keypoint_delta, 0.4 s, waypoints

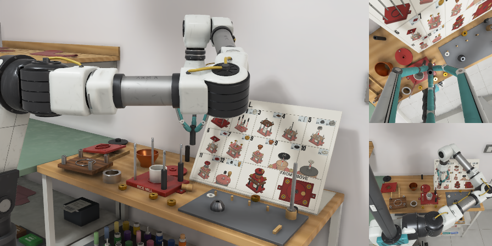R 33 277 1146, 0 100 0, -10 0 -100, 12, tips 0 -12 199, 10 6 199, -11 7 199. Base. Camera 471, 1 22 97, 100 -2 0

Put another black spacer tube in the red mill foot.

R407484564498501488500501513t500510497i486493495m514492495 B500500500
